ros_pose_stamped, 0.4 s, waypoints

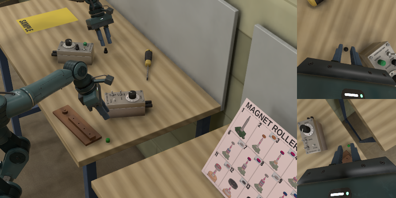R 580 -219 136, 43 4 -90, 10 -99 0, 25. L 554 363 54, 27 -38 -88, -81 -59 0, 25. Base. Camera 674 -1520 1247, 3 78 -63, 100 -2 2
right_pose: {position: {x: 0.5799, y: -0.2186, z: 0.1357}, orientation: {x: -0.974, y: -0.051, z: -0.221, w: 0.012}}
right_gripper: {position: 0.0249}
left_pose: {position: {x: 0.5542, y: 0.3626, z: 0.0537}, orientation: {x: 0.865, y: -0.441, z: 0.215, w: 0.109}}
left_gripper: {position: 0.0250}
base: {forward: 0.0000, left: 0.0000, turn_left: 0.000}

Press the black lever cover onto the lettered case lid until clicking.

right_pose: {position: {x: 0.5802, y: -0.2182, z: 0.1357}, orientation: {x: -0.974, y: -0.051, z: -0.220, w: 0.011}}
left_pose: {position: {x: 0.5529, y: 0.3624, z: 0.0495}, orientation: {x: 0.865, y: -0.441, z: 0.215, w: 0.109}}
base: {forward: 0.0001, left: -0.0001, turn_left: 0.000}
